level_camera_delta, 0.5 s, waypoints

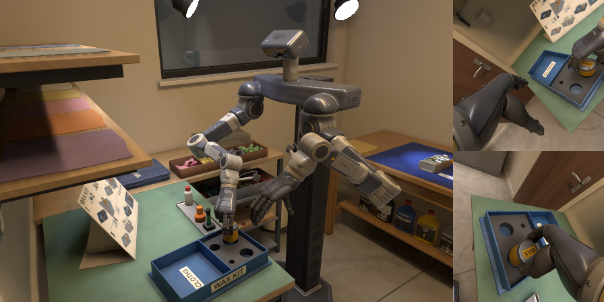R -4 678 1002, 0 100 0, -20 0 -98, 49, tips 15 15 124, 24 78 125, 6 79 125, -10 43 56, -22 42 51. L 122 514 817, 0 100 0, 98 0 22, 96, tips 15 12 123, 21 -106 124, 4 -106 125, -13 -107 122, -28 -104 102. Base. Camera 1576, -1 35 94, 100 3 0

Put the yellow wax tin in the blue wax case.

R500509501500500500485t501521496i499490498m500489497r500500500l500500500 L500500500
